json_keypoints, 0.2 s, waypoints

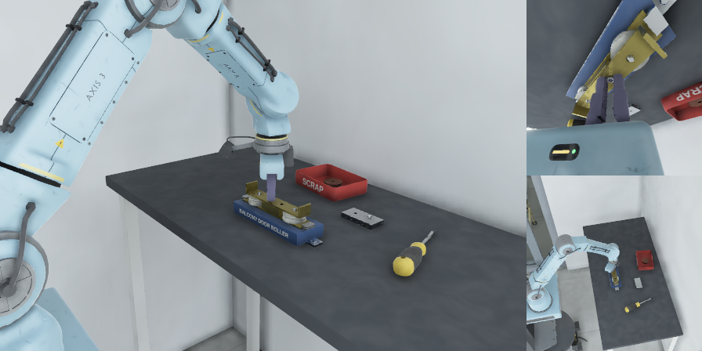R 587 99 63, 1 0 -100, 64 77 1, 10. Base. Camera 9 -577 412, 60 73 -33, 77 -63 1
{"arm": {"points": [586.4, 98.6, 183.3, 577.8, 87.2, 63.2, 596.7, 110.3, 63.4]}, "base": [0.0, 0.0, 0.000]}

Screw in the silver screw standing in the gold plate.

{"arm": {"points": [588.6, 96.7, 181.3, 576.2, 90.5, 61.3, 601.1, 101.4, 61.3]}, "base": [-0.2, 0.0, 0.000]}
